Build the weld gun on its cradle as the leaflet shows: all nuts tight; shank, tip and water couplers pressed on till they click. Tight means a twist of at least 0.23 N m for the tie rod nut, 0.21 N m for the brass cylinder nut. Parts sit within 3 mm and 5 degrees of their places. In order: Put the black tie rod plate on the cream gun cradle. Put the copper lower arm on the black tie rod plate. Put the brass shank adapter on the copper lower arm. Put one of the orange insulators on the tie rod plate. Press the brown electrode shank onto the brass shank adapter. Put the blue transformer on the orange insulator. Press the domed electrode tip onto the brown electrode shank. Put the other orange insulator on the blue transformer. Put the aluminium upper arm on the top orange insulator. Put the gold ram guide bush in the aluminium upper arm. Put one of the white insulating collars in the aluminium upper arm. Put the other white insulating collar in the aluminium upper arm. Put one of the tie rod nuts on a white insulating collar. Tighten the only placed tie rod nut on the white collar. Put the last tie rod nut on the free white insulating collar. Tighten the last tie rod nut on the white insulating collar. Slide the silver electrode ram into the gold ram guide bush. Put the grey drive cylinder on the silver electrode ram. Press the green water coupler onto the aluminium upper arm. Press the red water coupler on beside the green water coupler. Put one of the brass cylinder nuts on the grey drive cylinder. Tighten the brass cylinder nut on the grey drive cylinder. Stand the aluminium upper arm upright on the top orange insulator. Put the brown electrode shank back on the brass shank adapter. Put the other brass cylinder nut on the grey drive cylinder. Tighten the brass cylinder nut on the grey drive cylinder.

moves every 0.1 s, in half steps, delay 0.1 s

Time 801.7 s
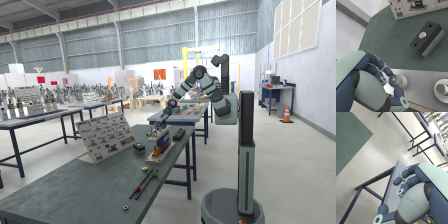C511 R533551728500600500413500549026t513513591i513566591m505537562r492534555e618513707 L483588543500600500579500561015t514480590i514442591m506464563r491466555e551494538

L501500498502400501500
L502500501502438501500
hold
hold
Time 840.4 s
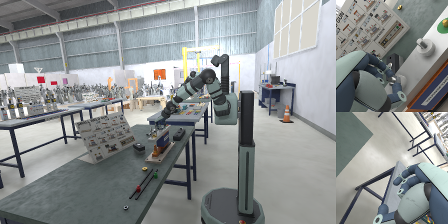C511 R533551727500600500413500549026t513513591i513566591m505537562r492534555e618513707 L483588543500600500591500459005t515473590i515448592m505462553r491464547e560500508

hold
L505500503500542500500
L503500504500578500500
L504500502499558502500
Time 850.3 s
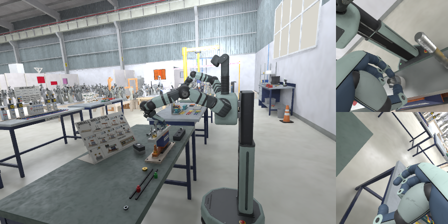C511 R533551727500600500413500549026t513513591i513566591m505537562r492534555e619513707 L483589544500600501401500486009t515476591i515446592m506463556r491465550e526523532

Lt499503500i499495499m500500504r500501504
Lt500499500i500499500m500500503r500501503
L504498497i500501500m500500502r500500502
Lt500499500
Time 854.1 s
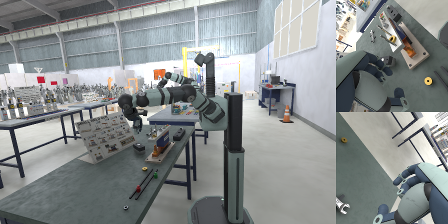C511 R462550665500600500403500523026t513513591i513566591m505537562r492534555e554513673 L460567458500600500488500401016t514481590i514440591m506463562r491466555e525518463

B519524525
B511513514
hold
hold
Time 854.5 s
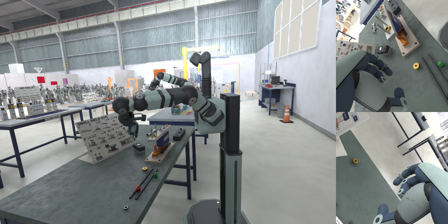C511 R448550647500600500401500517026t513513591i513566591m505537562r492534555e536513660 L459568440500600500495500400016t514481590i514440591m506463562r491466555e525518448

L504496509500500500500
hold
hold
hold
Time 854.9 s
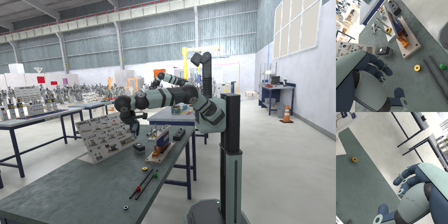C511 R449551650500600499401500517026t513513591i513566591m505537562r492534555e536513660 L460567443500600500495500400016t514481590i514440591m506463562r491466555e524519448

hold
hold
hold
hold
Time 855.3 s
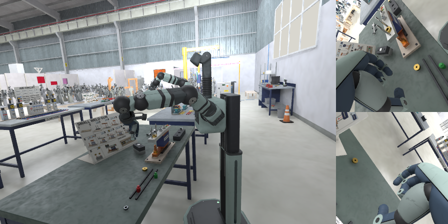C511 R449551649500600500401500517026t513513591i513566591m505537562r492534555e536513659 L460567442500600500495500400016t514481590i514440591m506463562r491466555e524519448

L498516490500482500500
L498532479500466500500
L499538472502456501500
L497540471502452501500
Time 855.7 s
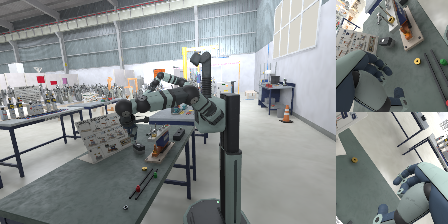C511 R448551649500600500401500517026t513513591i513566591m505537562r492534555e536513660 L459572439500600500512500401016t514481590i514440591m506463562r491466555e526519446

L495544470500448500500
L492550467500442500500
L492554464500438500500
L492556462499438502500
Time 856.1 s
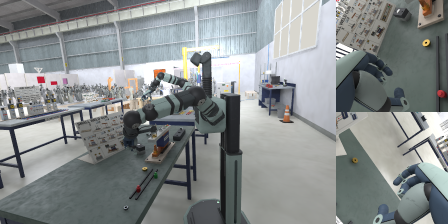C511 R449551649500600500401500517026t513513591i513566591m505537562r492534555e536513659 L457582432500600501551500414016t514481590i514440591m506463562r491466555e531520442

L493556461499436502500
L494556463500434500500
L492554462500436500500
L492556462499436502500
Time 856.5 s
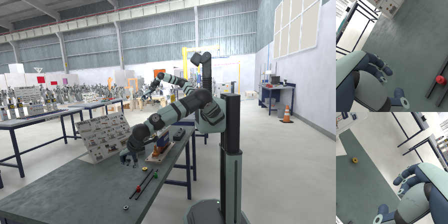C511 R449550649500600500401500517026t513513591i513566591m505537562r492534555e536513659 L455595423501600501586500448016t514481590i514440591m506463562r491466555e537523437

L492556462499436502500
L492554462500436500500e502528488
L492554464500438500500
L492550467499442502500
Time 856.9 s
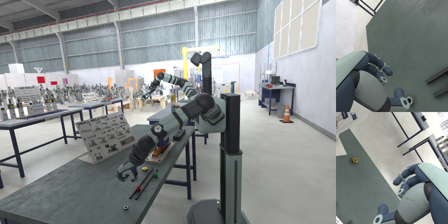C511 R449551649500600500401500517026t513513591i513566591m505537562r492534555e536513659 L453608415501600501600499494016t514481590i514440591m506463562r491466555e539528434

L493546469499446502500
L494542472500450500500
L495536475500456500500
L496532478499462502500
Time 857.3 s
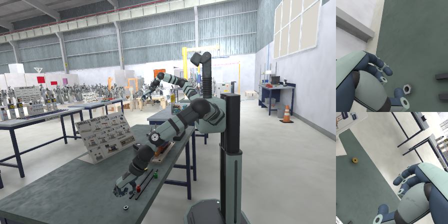C511 R449551649500600500401500517026t513513591i513566591m505537562r492534555e536513659 L452618408500600501594499534016t514481590i514440591m506463562r491466555e534533434

L497518487499478502500
hold
hold
hold
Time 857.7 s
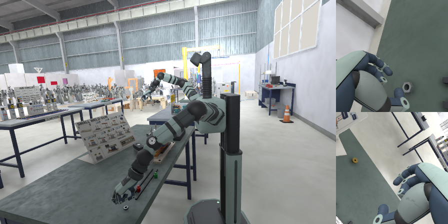C511 R449551649500600500401500517026t513513591i513566591m505537562r492534555e536513659 L451622405500600500589500546016t514481590i514440591m506463562r491466555e531535435

hold
hold
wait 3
L504502502500486500500
L504506502500474500500
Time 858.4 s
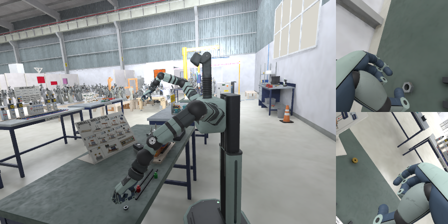C511 R449551649500600500401500517026t513513591i513566591m505537562r492534555e536513659 L451622405500600500588500547016t514481590i514440591m506463562r491466555e531535435

L503508504500470500500
L504508505500470500500
L505508503500470500500
L506510501501470498500
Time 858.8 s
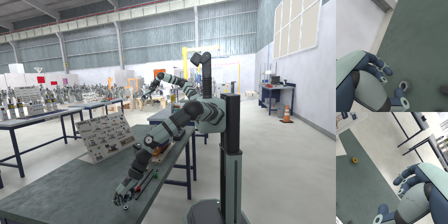C511 R449551649500600500401500517026t513513591i513566591m505537562r492534555e536513659 L451624406500600500575500566016t514481590i514440591m506463562r491466555e528535437

L504508502500470500500
L504508502500472500500
L502508501500484500500
L502512501
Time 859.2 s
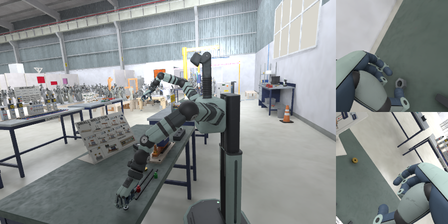C511 R449551649500600500401500517026t513513591i513566591m505537562r492534555e536513659 L452626406500600500560500580016t514481590i514440591m506463562r491466555e523536440

L504516502
L504518502t500498500i500501500
L502512501t500495500i500505500
hold
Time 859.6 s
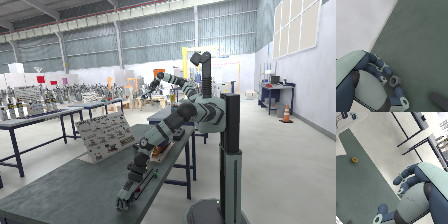C511 R449551649500600500401500517026t513513591i513566591m505537562r492534555e536513660 L452630406500600500559500581015t514480590i514441591m506463562r491466555e521538441

Li500505500
L502498501i500505500
Lt500499500i500505500
Lt500498500i500505500
